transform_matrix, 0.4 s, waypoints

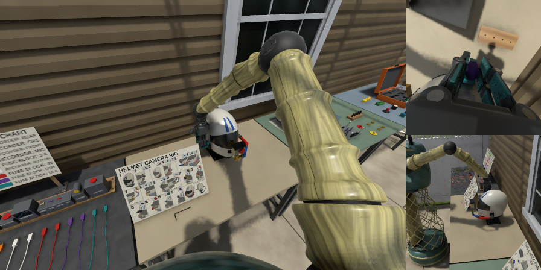R 850 -200 1006, 1 -1 -100, 98 18 1, 25. Base. Head -15 40. Camera 132 -22 1684, 74 -20 -64, -26 -97 0
matrix: -0.182 0.983 0.013 0.850 0.983 0.182 -0.013 -0.200 -0.015 0.010 -1.000 1.006; gripper: 0.025
base: 0.000 0.000 0.000
head: -0.258 0.699

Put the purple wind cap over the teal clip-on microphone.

matrix: -0.181 0.984 0.010 0.849 0.984 0.181 -0.007 -0.199 -0.009 0.008 -1.000 0.989; gripper: 0.000
